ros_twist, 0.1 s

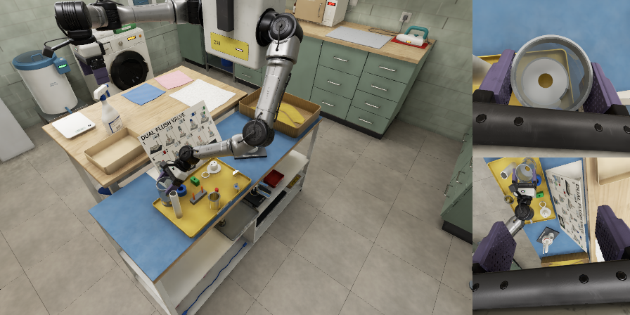R 596 -136 621, 4 3 -100, -8 -100 -4, 94. L 548 21 137, 75 -20 -63, -26 -97 0, 75. Base. Camera 912 732 1012, -55 -46 -69, -64 77 0

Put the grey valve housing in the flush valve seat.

right_twist: {linear: {x: 0.000, y: 0.000, z: 0.000}, angular: {x: 0.00, y: 0.00, z: 0.00}}
right_gripper: {position: 0.094}
left_twist: {linear: {x: -0.152, y: -0.044, z: 0.140}, angular: {x: 0.00, y: 0.00, z: -0.21}}
left_gripper: {position: 0.065}
cmd_vel: {linear: {x: 0.000, y: 0.000}, angular: {z: 0.00}}
